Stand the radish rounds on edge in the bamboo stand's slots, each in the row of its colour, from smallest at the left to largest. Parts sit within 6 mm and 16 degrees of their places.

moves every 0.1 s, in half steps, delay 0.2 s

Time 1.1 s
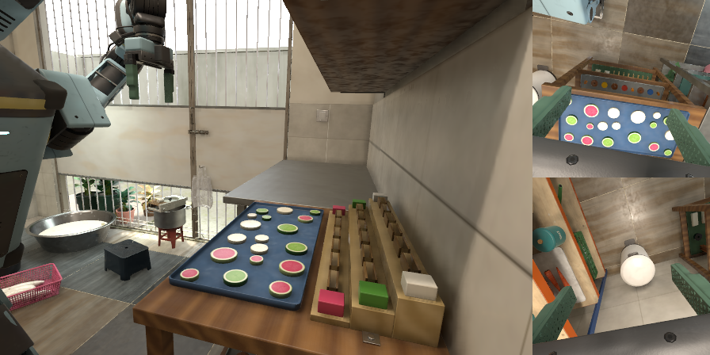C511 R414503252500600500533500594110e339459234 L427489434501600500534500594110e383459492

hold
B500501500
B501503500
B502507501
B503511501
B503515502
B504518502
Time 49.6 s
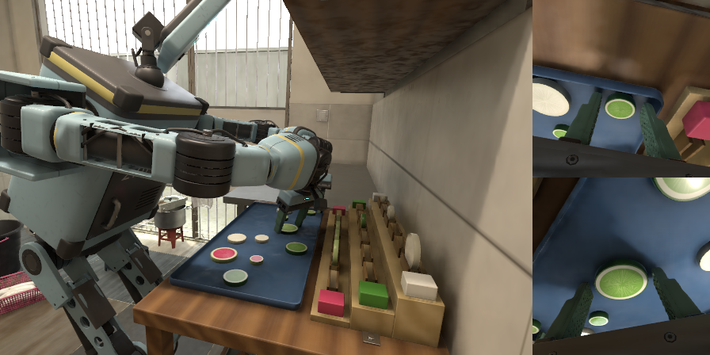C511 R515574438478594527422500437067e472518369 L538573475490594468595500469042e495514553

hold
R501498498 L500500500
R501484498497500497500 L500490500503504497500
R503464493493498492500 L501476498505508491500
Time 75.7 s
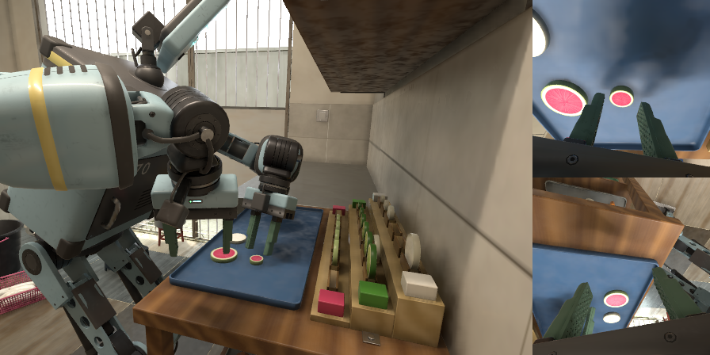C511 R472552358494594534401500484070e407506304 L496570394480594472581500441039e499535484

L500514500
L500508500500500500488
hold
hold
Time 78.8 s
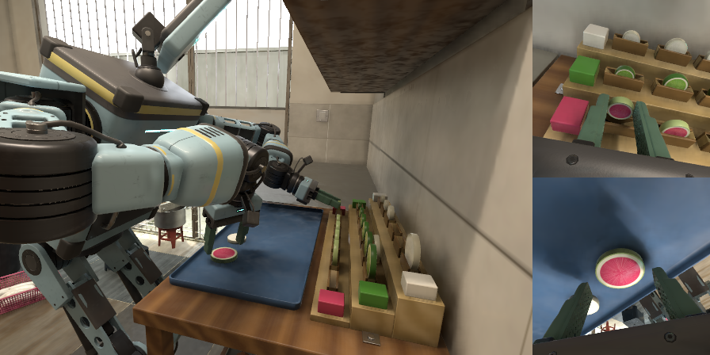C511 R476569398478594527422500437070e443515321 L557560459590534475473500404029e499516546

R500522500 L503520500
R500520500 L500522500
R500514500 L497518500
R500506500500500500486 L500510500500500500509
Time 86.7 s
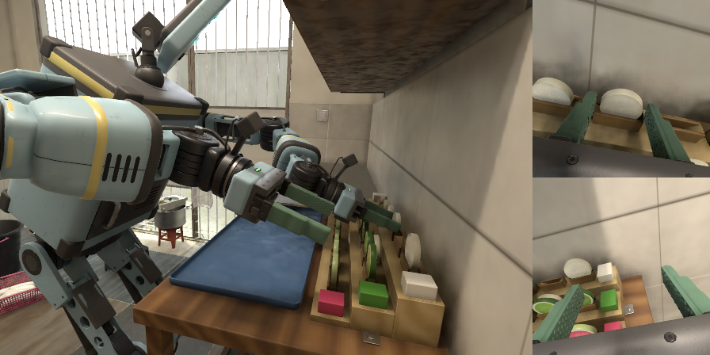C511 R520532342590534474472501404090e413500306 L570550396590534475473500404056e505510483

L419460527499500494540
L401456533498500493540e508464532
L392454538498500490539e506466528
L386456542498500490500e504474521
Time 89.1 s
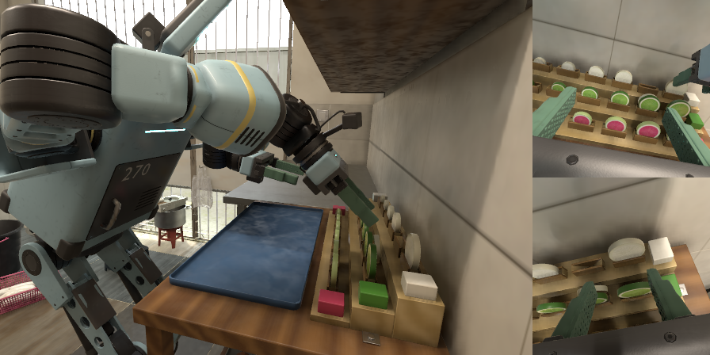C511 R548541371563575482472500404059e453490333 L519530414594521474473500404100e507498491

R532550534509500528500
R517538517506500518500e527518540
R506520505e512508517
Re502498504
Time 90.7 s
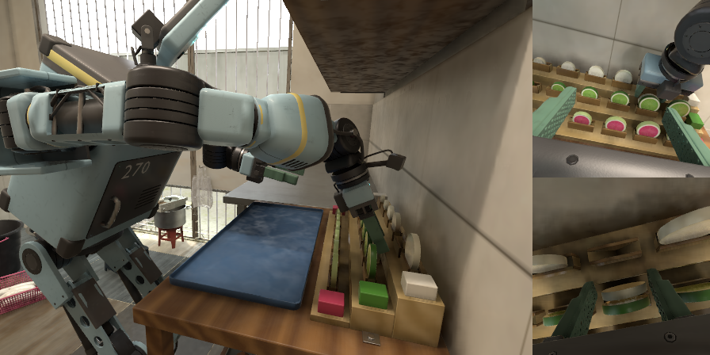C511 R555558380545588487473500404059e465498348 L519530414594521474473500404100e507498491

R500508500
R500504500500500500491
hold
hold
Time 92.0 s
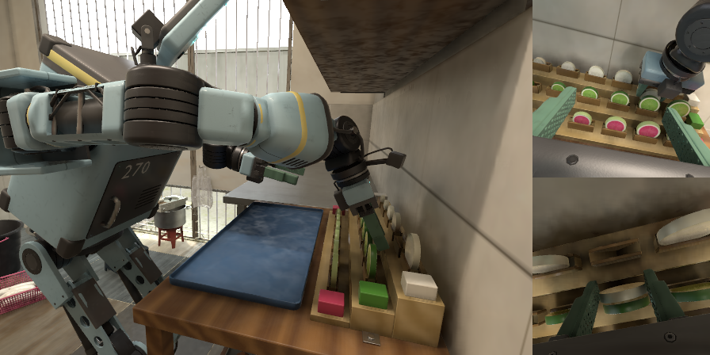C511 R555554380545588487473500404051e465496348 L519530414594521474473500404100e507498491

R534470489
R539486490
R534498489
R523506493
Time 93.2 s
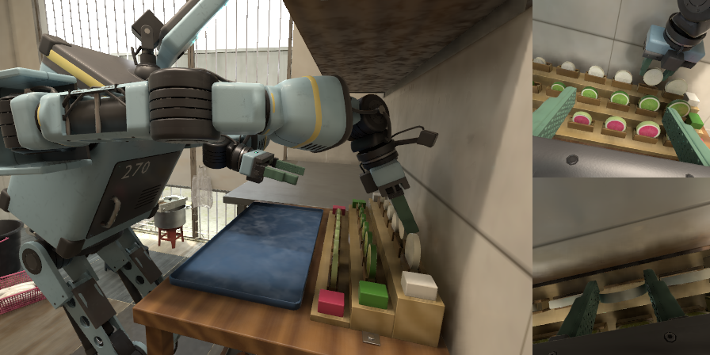C511 R566547377545588487472500404051e469496357 L519530414594521474473500404100e507498491

R500516500
R500520500e500500500
R500516500e500498500
R500510500500500500509e500502500
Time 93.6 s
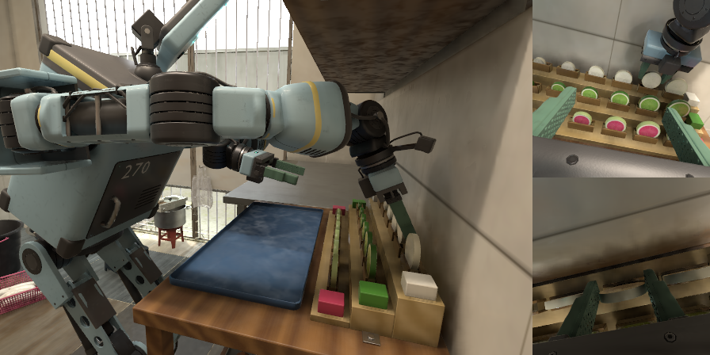C511 R565550377545588487471500404051e469497357 L519530414594521474473500404100e507498491

R500504500e498502499
Re498502499
hold
R500498500
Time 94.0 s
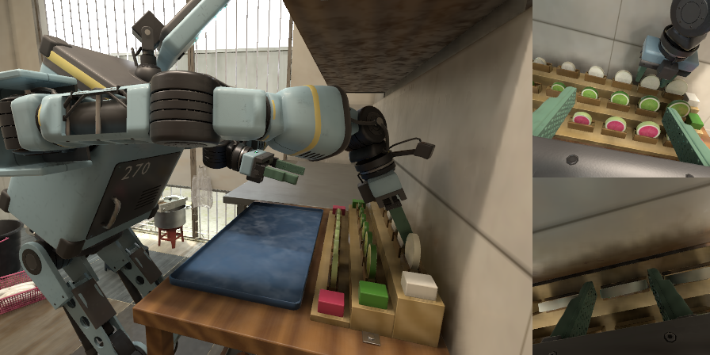C511 R565552377545588487471500404060e469497357 L519530414594521474473500404100e507498491

R497490500
R496478502
R489460504500500497500
R478448505498500496530
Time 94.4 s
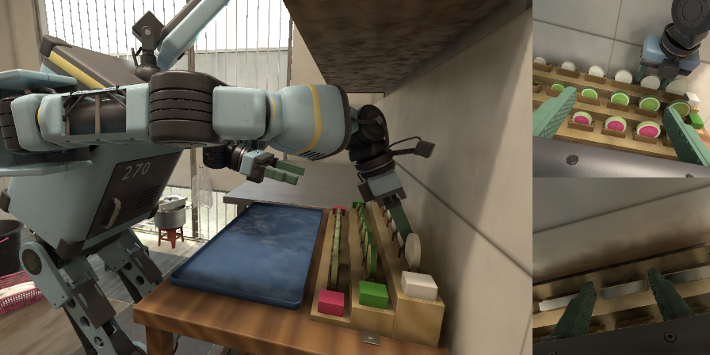C511 R565550377545588487471500404060e469496356 L519530414594521474473500404100e507498491

R463442495496500486500
R446446487495500481500
R435454476493500477500
R425462465491500472500e430466415
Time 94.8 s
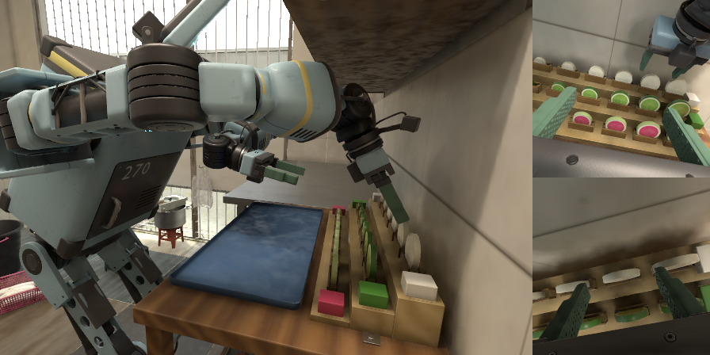C511 R558538376553584484471500404090e462489345 L519530414594521474473500404100e507498491

R417470459491500470500
R417478453491500472500
R422484450493500474500
R442494461494500479500
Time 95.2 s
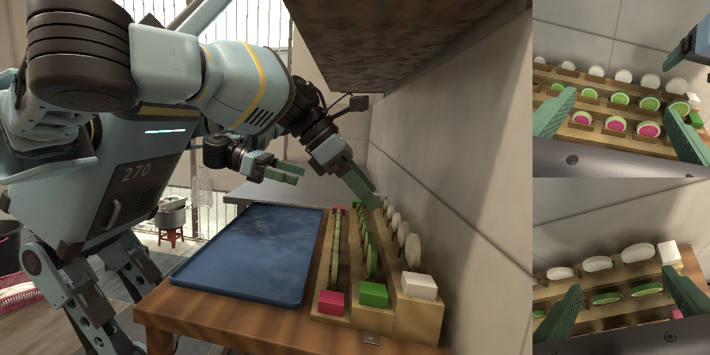C511 R541531368569569479471500404090e446484327 L519529414594521474473500404100e507498491

R465498474496500486500
R484500487
hold
R498500499
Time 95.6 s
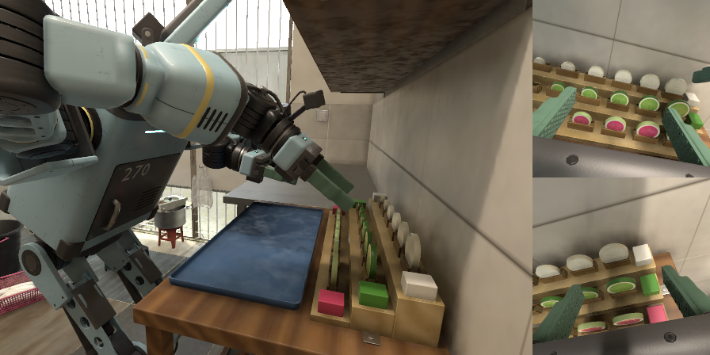C511 R532530362577560478472501404090e437486319 L519530414594521474473500404100e507498491

hold
hold
hold
hold
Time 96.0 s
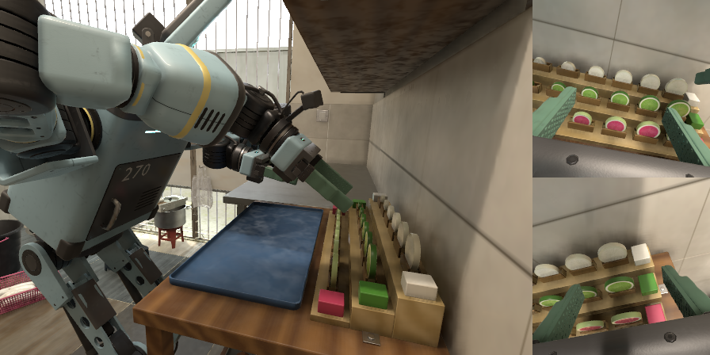C511 R532530362576561478471500404090e437486319 L519530414594521474473500404100e507498491

hold
hold
hold
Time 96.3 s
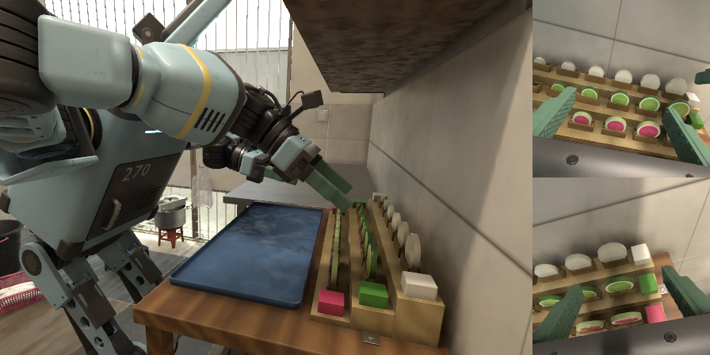C511 R532530362576561478471500404090e437486319 L519530414594521474473500404100e507499491

hold
hold
hold
hold
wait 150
done
